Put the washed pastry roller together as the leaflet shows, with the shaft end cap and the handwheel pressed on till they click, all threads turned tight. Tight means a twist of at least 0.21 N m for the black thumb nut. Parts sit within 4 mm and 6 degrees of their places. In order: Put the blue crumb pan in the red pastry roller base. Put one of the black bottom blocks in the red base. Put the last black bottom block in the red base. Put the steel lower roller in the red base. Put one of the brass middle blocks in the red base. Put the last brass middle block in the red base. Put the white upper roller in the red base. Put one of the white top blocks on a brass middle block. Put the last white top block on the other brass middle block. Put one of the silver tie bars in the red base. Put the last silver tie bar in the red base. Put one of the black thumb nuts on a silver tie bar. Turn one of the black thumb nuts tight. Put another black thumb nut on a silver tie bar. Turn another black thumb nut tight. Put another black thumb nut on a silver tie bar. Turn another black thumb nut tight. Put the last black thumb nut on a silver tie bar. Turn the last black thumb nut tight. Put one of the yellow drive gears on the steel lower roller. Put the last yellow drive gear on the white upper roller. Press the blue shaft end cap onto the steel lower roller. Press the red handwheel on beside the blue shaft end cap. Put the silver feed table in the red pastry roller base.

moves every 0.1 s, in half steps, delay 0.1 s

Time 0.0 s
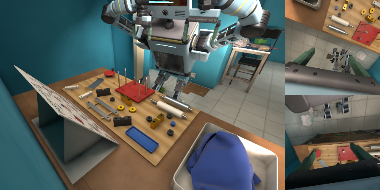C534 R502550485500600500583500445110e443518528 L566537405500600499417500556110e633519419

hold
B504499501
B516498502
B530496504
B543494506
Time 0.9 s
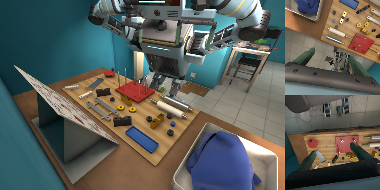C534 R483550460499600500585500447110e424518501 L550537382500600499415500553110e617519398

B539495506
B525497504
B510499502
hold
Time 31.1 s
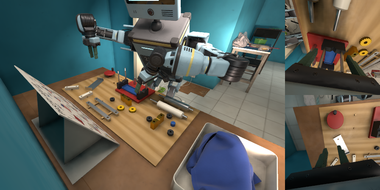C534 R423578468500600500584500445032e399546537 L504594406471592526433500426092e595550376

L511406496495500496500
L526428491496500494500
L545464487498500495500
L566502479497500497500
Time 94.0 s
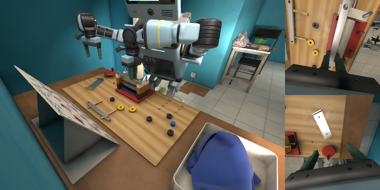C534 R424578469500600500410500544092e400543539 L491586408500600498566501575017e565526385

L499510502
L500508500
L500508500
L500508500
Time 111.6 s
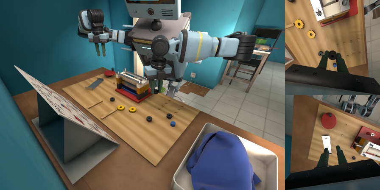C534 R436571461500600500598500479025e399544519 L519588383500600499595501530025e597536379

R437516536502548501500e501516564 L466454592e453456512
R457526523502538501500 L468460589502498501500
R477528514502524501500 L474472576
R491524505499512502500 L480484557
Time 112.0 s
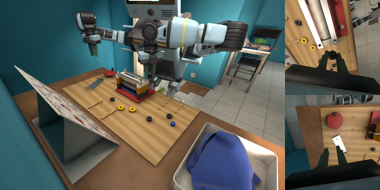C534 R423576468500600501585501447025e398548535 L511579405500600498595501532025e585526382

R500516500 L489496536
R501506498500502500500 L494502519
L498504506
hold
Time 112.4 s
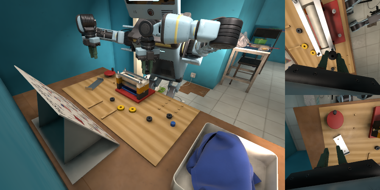C534 R423578468500600500583501445025e398549536 L510578410500600499595501532025e582525383

hold
L500500500
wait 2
L500502500
L500506500
L500508500
L501510498
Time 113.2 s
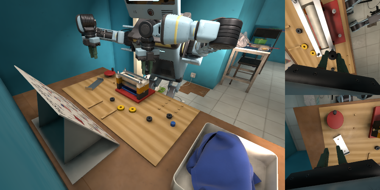C534 R423578468500600501584501445025e398549536 L510579410500600499595500532025e581525382

L500510500
L500510500
L500510500
L500510500
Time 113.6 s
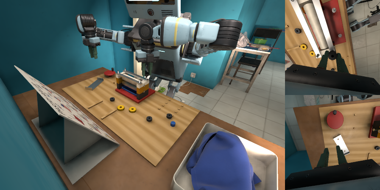C534 R423578468500600501584501445025e398549536 L510581410500600499595500532025e581526382

L500510500
L500512500
L500510500
L500508500
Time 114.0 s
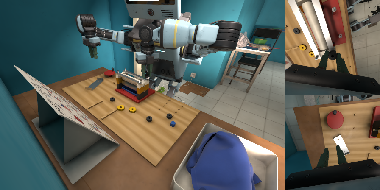C534 R423578468500600501584501445025e398549536 L510584410500600499595501532025e581528381

L500506500
L500504500
hold
hold
L500502500499544502500
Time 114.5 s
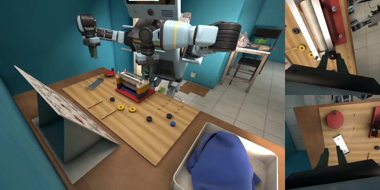C534 R423578468500600501584501445025e398549536 L510585410500600499595501532025e581528381

L500502500499590502500e498516495
L500502500499604502500
L500502500499606502500
L500502500500606500500
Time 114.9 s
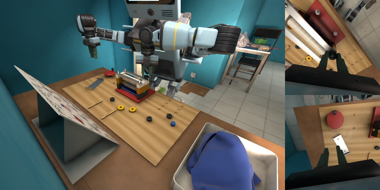C534 R423578468500600501584501445025e398548536 L509585410500600499595500469025e580532380

L500502500500606500500e498516495
L500502500499606502500
L500502500499606502500
L500502500500606500500
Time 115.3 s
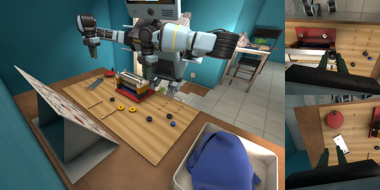C534 R423578468500600501584501445025e398548536 L509585410499600499543499410025e580537378

L502502501500604500500
L502502501500606500500e497516497
L502502501500606500500
L502502501500606500500
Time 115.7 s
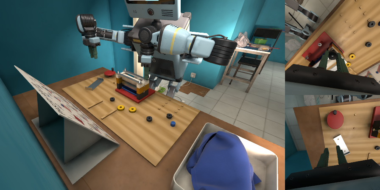C534 R423578468500600501584501445025e398548536 L509585411500600499465499406025e579541378

L501502498500606500500
L501502498500606500500e494518498
L501502498500604500500
L501502498500604500500
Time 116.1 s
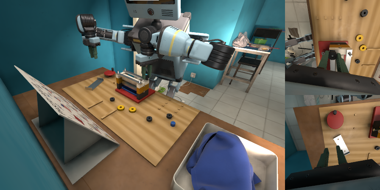C534 R423578468500600501584501445025e398548536 L509585411500600499413500451025e578544377

L501502498500606500500e496514498
R500500500 L501502498500606500500e504486502
L501502498500606500500
L501502498500604500500e498508499
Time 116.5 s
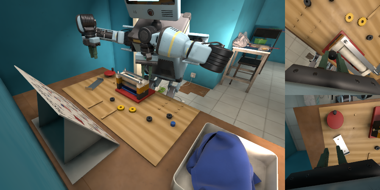C534 R423578468500600500584501445025e398549536 L510585411501600499408501539025e577546377

L501502498500604500500
L501502498500606500500e504488502
L501502498500606500500
L501502498500604500500e500502500
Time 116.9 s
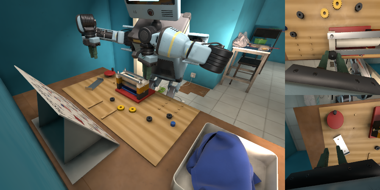C534 R423578468500600501584501445025e398548536 L510585411501600499455501589025e577546377

L500502500500598500500
L500502500500562500500
hold
hold
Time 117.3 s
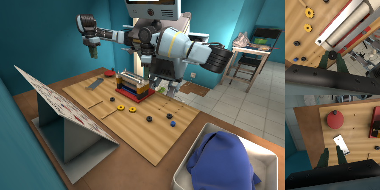C534 R423578468500600501584501445025e398548536 L510585411500600498519501598025e577547377

hold
L500502500500454500510
L500502500500410500500e504486502
L500502500500394500500
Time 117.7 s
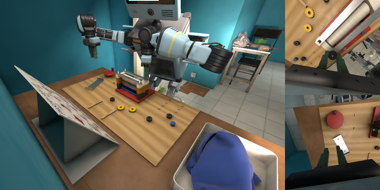C534 R423578468500600501584501445025e398548536 L510586411500600499498501600032e577546377

L500498500500394500500
Re500502500 L500500500500394500500e506480502
L500498500500394500500
L500498500500394500500
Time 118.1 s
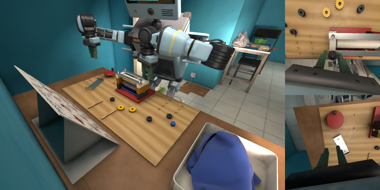C534 R423578468500600501584501445025e398548536 L510586410501600499433501574035e578543377

L500500500500394500500e505478504
L500502500500394500500
L500500500500394500500
L499500502502394501500e507484503
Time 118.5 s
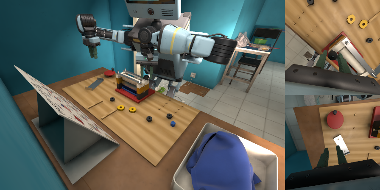C534 R423578468500600501584501445025e399548536 L510586410501600499400501493035e579538378

L500498500500396500500
L500498500500396500500e507480505
L500500500500394500500
L500500500500394500500e506476507
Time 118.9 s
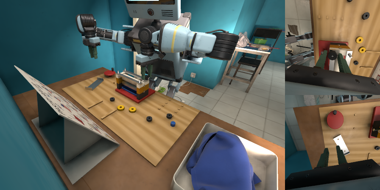C534 R423578468500600501584501445025e398548536 L510585410500600500429500430035e580535379

L500500500500394500500
L500500500500394500500
L500500500500396500500e505474509
L498500499500396500500
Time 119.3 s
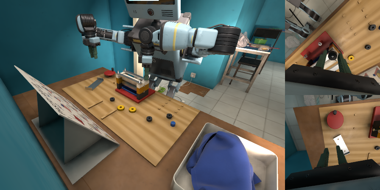C534 R423578468500600501584501445025e398548536 L510586410500600500512500401035e581528381

L500500500500394500500
L500500500500394500500
L500500500500394500500e501470513
L500500500500394500500
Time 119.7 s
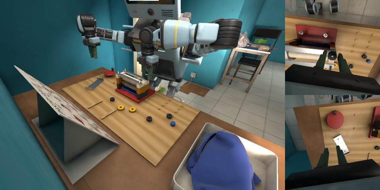C534 R423578468500600501584501445025e398548536 L510586410499600499580500440035e582523383

L500498500500396500500
L500500500500396500500e498474514
L500500500500394500500
L500500500501394498500e496468518
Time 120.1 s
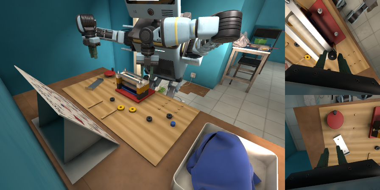C534 R423578468500600501584501445025e398548536 L510586410499600498599501516035e582517386

L500500500501402498500
L500500500500440500500
L500500500500480500500
hold
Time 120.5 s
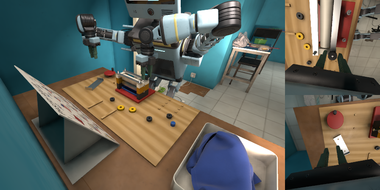C534 R423578468500600501584501445025e398548536 L509585410500600498575501566035e581513389

L500500500500500500500
hold
L500500500500502500481
L500500500500506500500
L500500500500518500500e501520487
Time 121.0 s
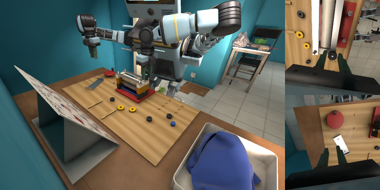C534 R423578468500600501584501445025e398548536 L510585410500600498575501567026e581513389

L500500500500552500500e501558468
L500500500500584500500e499582458
L500500500500600500500
L500500500499604502500
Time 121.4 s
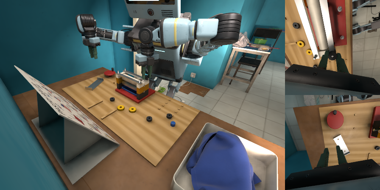C534 R423578468500600501584501445025e398548536 L510586410500600498593501536025e581524383

L500500500500602500500
L500500500500602500500
L500500500500602500500
L500500500500604500500
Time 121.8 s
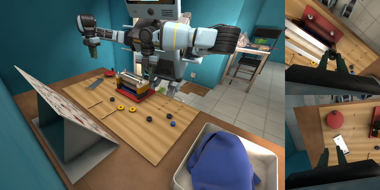C534 R423578468500600501584501445025e398548536 L510586410499600499591500459025e580531380

L500500500500604500500e498518495
L500500500500602500500e502510496
L500500500500602500500e498504499
L500500500500604500500
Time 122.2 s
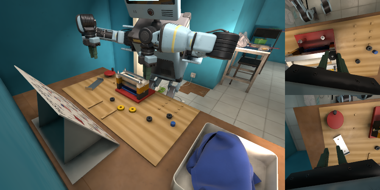C534 R423578468500600501584501445025e398548536 L510586410500600499526499403025e580535379

L500500500502604501500
L500500500500602500500e498520495
L500500500500602500500
L500500500500604500500e497516497
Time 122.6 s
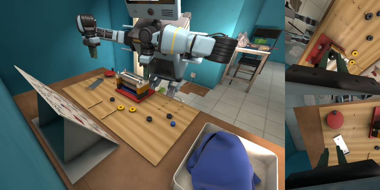C534 R423578468500600501584501445025e398548536 L510586410500600499450499413025e579540378

L500500500500604500500
L500500500500602500500
L500500500500604500500e494512498
L500500500500604500500
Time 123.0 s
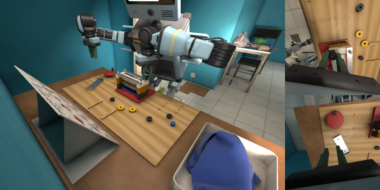C534 R423578468500600501584501445025e398549536 L510586410500600499406500465025e578543377

L500500500500602500500
L500500500500602500500
L500500500500604500500e496514498
L500500500500604500500e502492501
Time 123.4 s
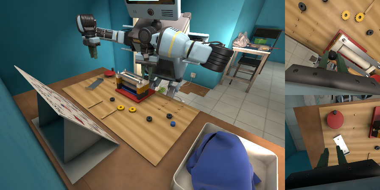C534 R423578468500600501584501445025e398548536 L509586410500600499409501542025e577546377

L500500500500602500500e504484502
L500500500500602500500
L501500498500602500500
L500500500500596500500e496514498
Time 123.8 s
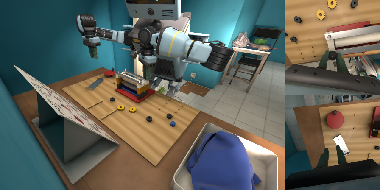C534 R423578468500600501584501445025e398548536 L509586411500600499475501597025e577547377

L500500500500560500500
hold
L501500498498504499500
hold
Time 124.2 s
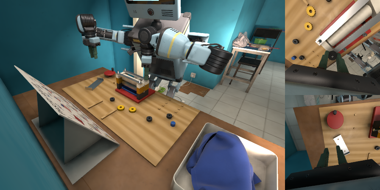C534 R423578468500600501584501445025e398548536 L509586411500600499511501599025e576548377

hold
L501500498500454500510
L500500500500410500500e504484502
L500500500498394499500
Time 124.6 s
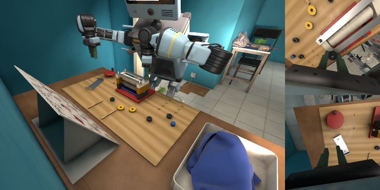C534 R423578468500600501584501445025e398548536 L509586410500600499488501599032e577547377

L500498500500394500500
L500500500500394500500e506482501
L500500500500394500500
L499500502500394500500
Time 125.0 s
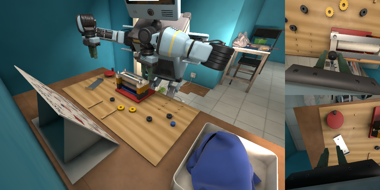C534 R423578468500600501584501445025e398548536 L510586410501600499420501560035e578543377

L500500500500396500500e505478504
L500500500500396500500
L500498500500394500500
L502500501500394500500
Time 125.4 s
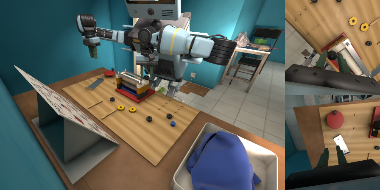C534 R423578468500600501584501445025e398548536 L509586410501600499400501494035e579539378

L500500500500394500500e507478505
L500500500500394500500
L500498500500396500500
L500500500500396500500e507478505
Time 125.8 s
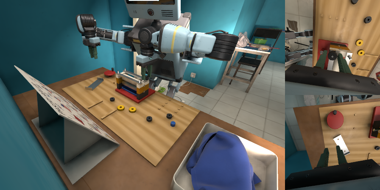C534 R423578468500600501584501445025e398548536 L510586410500600499444500417035e580535379

L500500500499394502500
L500500500500394500500
L500500500500394500500e503478508
L498500499500394500500
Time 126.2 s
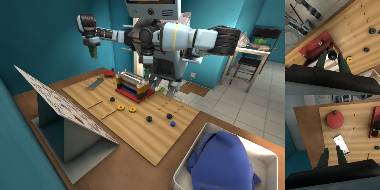C534 R423578468500600501584501445025e398548536 L510586410500600499511499401035e581531380

L500500500500394500500e502474510
L500500500500396500500
L500500500500396500500
L500500500500394500500e501472513
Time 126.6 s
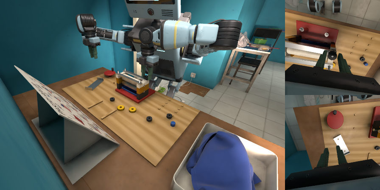C534 R423578468500600501584501445025e398548536 L510586410499600499585500447035e581525382

L500500500500394500500
L499498502500394500500
L500500500500394500500e498472514
L501500498500396500500
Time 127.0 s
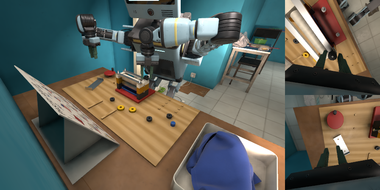C534 R423578468500600501584501445025e398548536 L509586410499600498597501526035e581518386

L500500500500402500500
L500500500500440500500
L500500500500480500500
hold
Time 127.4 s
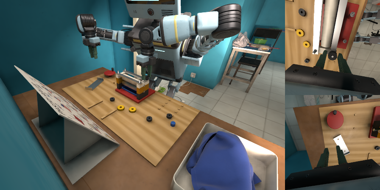C534 R423578468500600501584501445025e398548536 L510586410500600498568502574035e581515388

hold
L500500500500506500481
L500500500500518500500e500516491
L500500500500552500500e499554471
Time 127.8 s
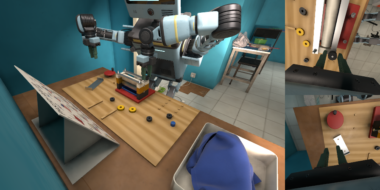C534 R423578468500600501584501445025e398548536 L510586410500600498570502571026e581516387

L500500500500586500500
L500500500500602500500
L500500500500606500500
L500500500500606500500
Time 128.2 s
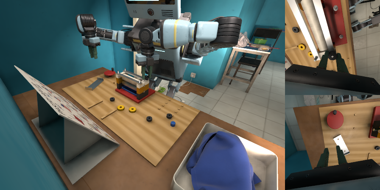C534 R423578468500600501584501445025e398548536 L510586410499600498599501515025e581527382

L500500500500606500500
L500500500500606500500
L500500500500604500500e498516495
L500500500500604500500
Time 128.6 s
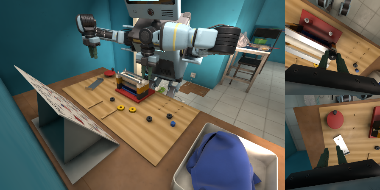C534 R423578468500600501584501445025e398548536 L510586410499600499579500439025e581532380

L500500500500604500500
L500500500500606500500
L500500500500606500500e498504499
L500500500500606500500
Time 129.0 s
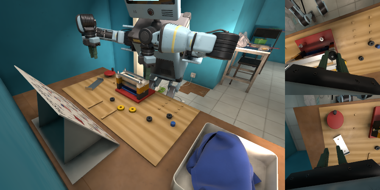C534 R423578468500600501584501445025e398548536 L510586410500600499511499401025e580535379

L500500500500604500500
L500500500500604500500e495518496
L500500500500606500500
L500500500500606500500
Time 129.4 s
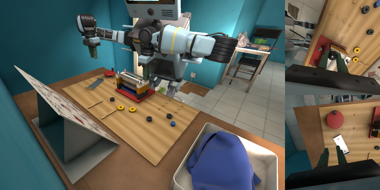C534 R423578468500600501584501445025e398548536 L510586410500600499444499417025e579538378

L500500500500604500500e497516497
L500500500500604500500
L500500500500604500500
L500500500500606500500e496512498
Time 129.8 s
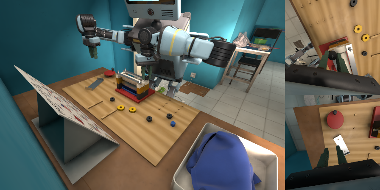C534 R423578468500600501584501445025e398548536 L510586411500600499400500492025e578544377

L500500500500606500500
L500500500500604500500
L500500500500606500500
L500500500500606500500e498506499
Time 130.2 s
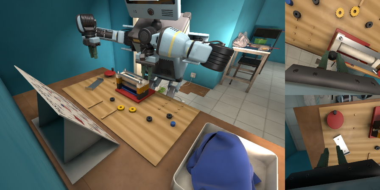C534 R423578468500600501584501445025e398548536 L510586411500600499419501559025e577546377

L500500500500600500500e504484502
L500500500500574500500
L500500500500548500500
L500500500500538500500
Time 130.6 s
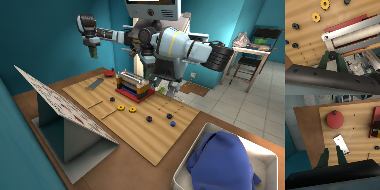C534 R423578468500600501584501445025e398549536 L510586411500600499481501598025e577546377

L500500500500536500500
L500500500500534500500e500500500
L500500500500532500500
L500500500500520500500
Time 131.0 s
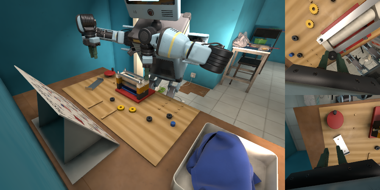C534 R423578468500600501584501445025e398548536 L510586411500600499508501600025e577547377

hold
hold
L500500500500458500510
L500500500500416500500
